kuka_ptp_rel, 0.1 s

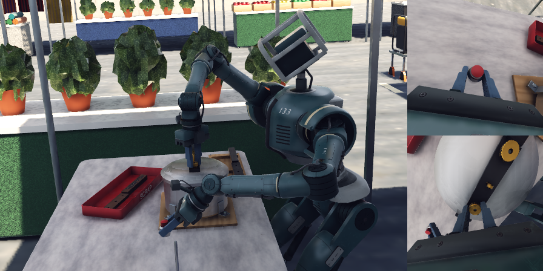R joints 133 2 -125 86 -41 70 126, 436 18 197, -1 0 -100, -91 -42 1, 25. L joints 80 57 -91 102 -123 39 36, 597 220 80, 68 -30 -67, -40 -92 0, 31. Torso joints 259. Base. Camera 888 1583 793, -28 -91 -30, -95 31 -5

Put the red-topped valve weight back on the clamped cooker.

R: PTP_REL {A1 0.15, A2 -0.12, A3 -0.20, A4 -0.01, A5 0.29, A6 -0.15, A7 1.31}
R: GRIP(0.3)
L: GRIP(0.1)
